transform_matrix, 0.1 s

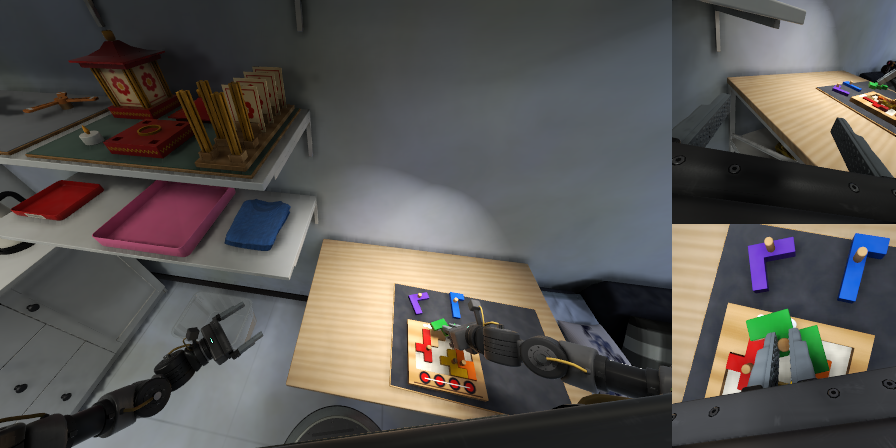R 371 -401 107, 51 8 -86, 14 -99 0, 12. L 440 232 159, 58 -81 -7, -82 -58 -3, 110. Base. Camera 130 -8 882, 69 -7 -72, -10 -100 0
right matrix: 0.848 0.145 0.510 0.371 0.124 -0.989 0.075 -0.401 0.515 -0.001 -0.857 0.107; gripper: 0.012
left matrix: 0.014 -0.815 0.579 0.440 -0.075 -0.578 -0.812 0.232 0.997 -0.032 -0.070 0.159; gripper: 0.110
base: 0.000 0.000 0.000

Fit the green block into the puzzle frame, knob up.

right matrix: 0.809 0.331 0.486 0.363 0.283 -0.944 0.171 -0.400 0.515 -0.001 -0.857 0.107; gripper: 0.008
left matrix: 0.014 -0.815 0.579 0.440 -0.076 -0.579 -0.812 0.232 0.997 -0.032 -0.070 0.159
